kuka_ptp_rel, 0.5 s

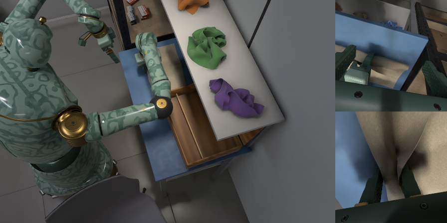R joints 104 30 -82 96 -134 118 -39, 575 -126 13, 0 0 -100, 90 -44 0, 29. L joints 130 20 -88 112 -110 96 -140, 479 -10 140, 17 -20 -97, 43 90 -10, 110. Torso joints 129. Base. Camera 156 -701 1144, 27 29 -92, 73 -68 0

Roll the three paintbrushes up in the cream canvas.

R: PTP_REL {A1 0.02, A2 -0.13, A3 -0.01, A4 -0.09, A5 0.03, A6 0.01, A7 0.05}
R: GRIP(21.4)
